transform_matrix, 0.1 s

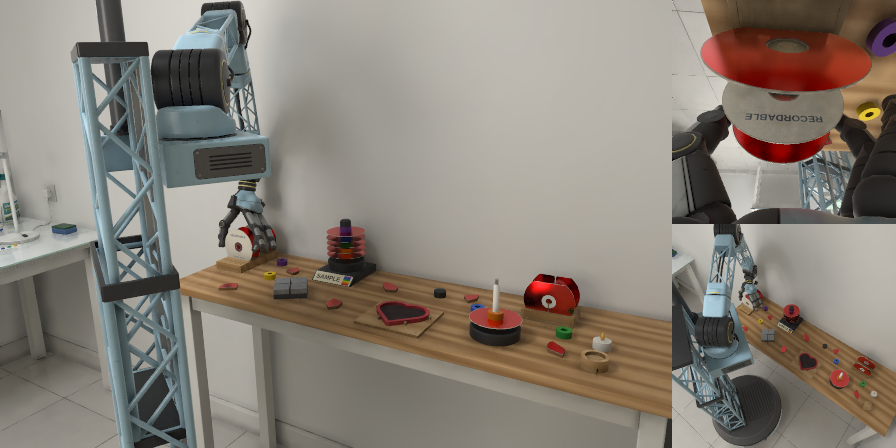R 288 573 878, -27 -18 -95, 53 -85 1, 117, tips 0 -73 176, 30 116 163, 0 67 178, -30 118 163. Camera -195 -1181 1403, 42 87 -25, 90 -44 -3
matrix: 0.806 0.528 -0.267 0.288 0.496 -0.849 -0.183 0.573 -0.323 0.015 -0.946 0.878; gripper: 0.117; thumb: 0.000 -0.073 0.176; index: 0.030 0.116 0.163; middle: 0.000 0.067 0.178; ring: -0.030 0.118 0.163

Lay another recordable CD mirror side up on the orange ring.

matrix: 0.806 0.528 -0.267 0.288 0.496 -0.849 -0.182 0.573 -0.323 0.015 -0.946 0.893; gripper: 0.102; thumb: 0.000 -0.071 0.176; index: 0.030 0.116 0.164; middle: 0.000 0.063 0.178; ring: -0.030 0.116 0.164
